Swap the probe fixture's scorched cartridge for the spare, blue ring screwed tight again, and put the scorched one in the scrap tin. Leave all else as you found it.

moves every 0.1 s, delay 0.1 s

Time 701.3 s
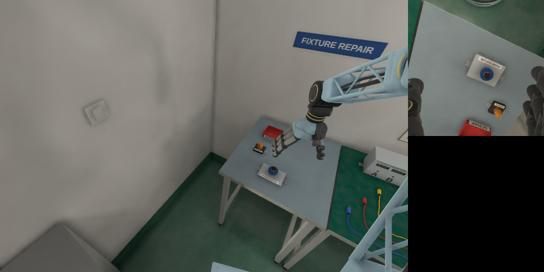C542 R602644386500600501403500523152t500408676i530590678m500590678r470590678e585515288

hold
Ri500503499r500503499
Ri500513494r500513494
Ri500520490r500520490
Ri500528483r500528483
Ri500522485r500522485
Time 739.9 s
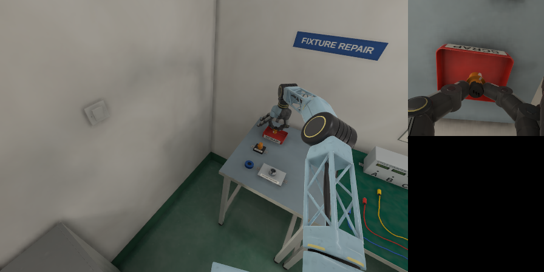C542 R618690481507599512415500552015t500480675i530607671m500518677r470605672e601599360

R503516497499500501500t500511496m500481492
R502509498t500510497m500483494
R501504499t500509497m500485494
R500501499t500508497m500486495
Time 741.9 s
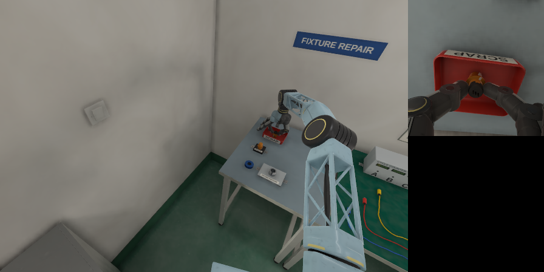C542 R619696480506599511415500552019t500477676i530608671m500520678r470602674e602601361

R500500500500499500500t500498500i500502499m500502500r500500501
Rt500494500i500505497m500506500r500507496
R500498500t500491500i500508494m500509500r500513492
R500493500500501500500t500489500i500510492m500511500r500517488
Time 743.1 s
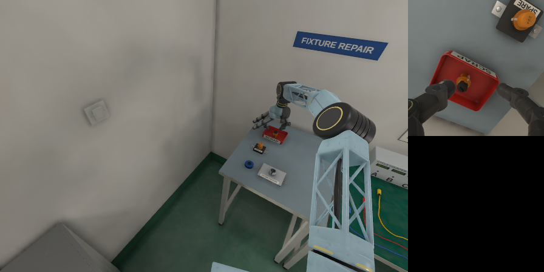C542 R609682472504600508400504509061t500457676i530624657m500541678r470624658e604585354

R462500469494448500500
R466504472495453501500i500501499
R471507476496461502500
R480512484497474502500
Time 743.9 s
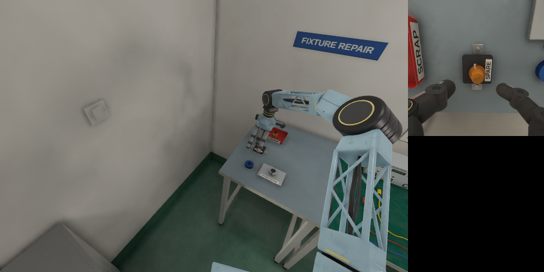C542 R588687454500600501441500419061t500457676i530625657m500541678r470624657e610577348

R501500500
hold
hold
R501507499500500499500t500504500m500497500
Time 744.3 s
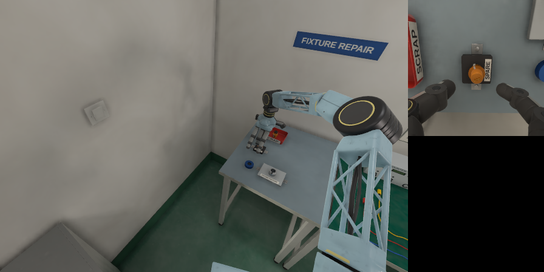C542 R588687454500600500441500420061t500457676i530625657m500541678r470624657e610577348

R502514498t500507500m500493500
R502517498t500510500m500490500
R502515498500499500500t500512500m500489500
R501511499t500512500m500488500
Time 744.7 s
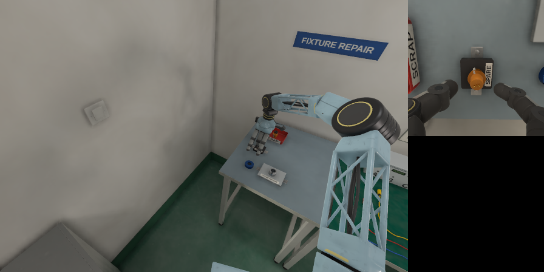C542 R589693453501600500441501419047t500463676i530625657m500534678r470624657e610580349

R501506499t500512500m500488500
R501502499t500512500m500488500
Rt500512500m500489500
Rt500506498i500498502m500491497r500499501
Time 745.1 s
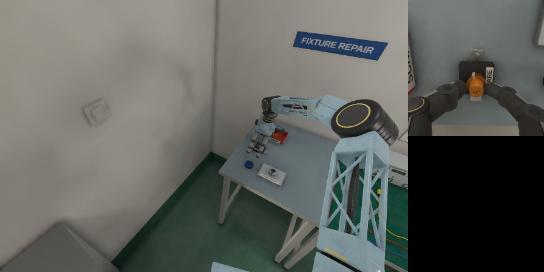C542 R589696453501600500441501419023t500475676i530625657m500522678r470624657e611580349

Rt500513495i500493506m500479491r500496503
Rt500521490i500493506m500467482r500492506
R500499500t500523489i500492506m500465481r500492506
R500494500t500524489i500492506m500464481r500492506
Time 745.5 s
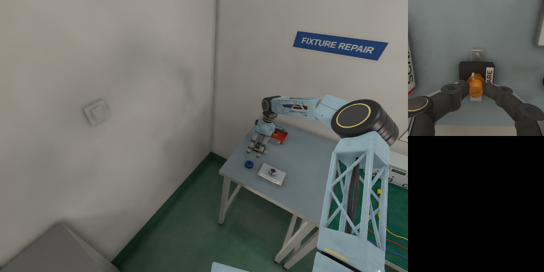C542 R589696453501600500441501419016t500479676i530620661m500518678r470620661e611580349

R500487500i500492506r500492506
R500477499500501500500i500492505m500464482r500492505
R500469497500504500500i500492505r500492505
R501466489500513500500i500492505r500492505
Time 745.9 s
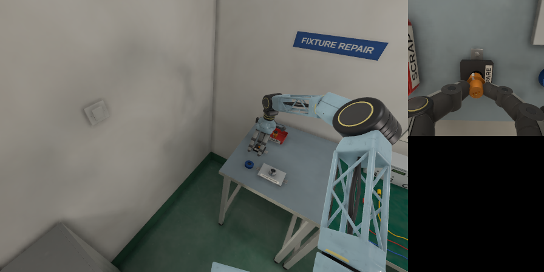C542 R589689453501600500440501420015t500480675i530609669m500518677r470609669e610575346

R502469480500522500500i500492505r500492505e501470481
R503480471500531500500i500492504r500492505
R504491466499538500500
R503498463499542501500
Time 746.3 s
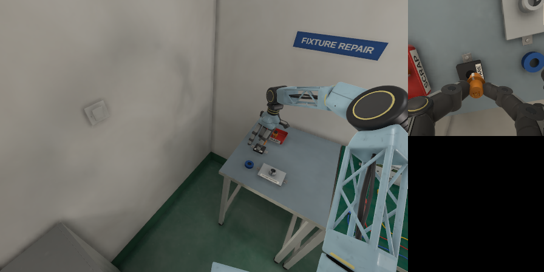C542 R590678443501600501415501448015t500480675i530599674m500518677r470600674e609561337

R504499461500543500500i500496502
R505499459500544500500
R504499459500545500500
R505500459499546500500
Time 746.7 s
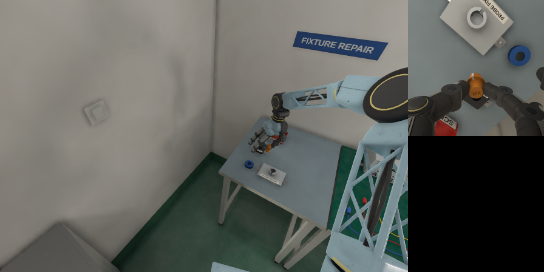C542 R592677426501600501401501511015t500480675i530595676m500518677r470598676e604546327

R505500459499547500500
R504502461499544500500
R503507466500538500500
R503513476500527500500
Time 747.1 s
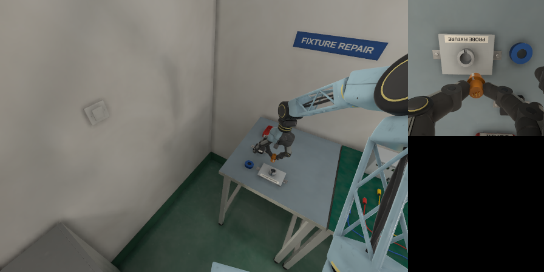C542 R594678409501600501429500571015t500480675i530595677m500518677r470598676e596535319

R502517488499514501500
R501516496499505501500e505506506
Re504504504
R499501499
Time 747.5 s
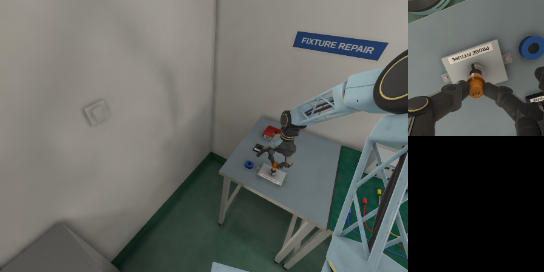C542 R595685404500600500445500583015t500480675i530595677m500518677r470598676e596536319

hold
hold
R500501500
R500503500
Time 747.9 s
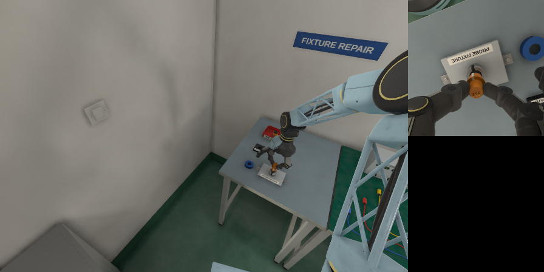C542 R594685404500600500444500583015t500480675i530595677m500518677r470598676e596536320

R499505500
R499505499
R500505499
R500505500
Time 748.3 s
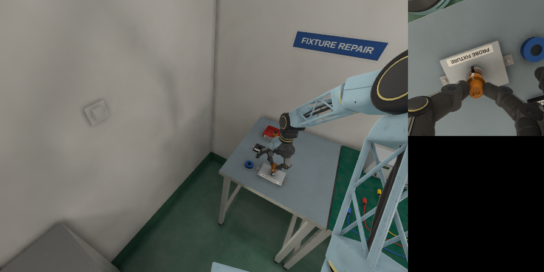C542 R594687404500600500444500583015t500480675i530595677m500518677r470598676e596537321

R500505501
R500504500
R500504500
R500505500
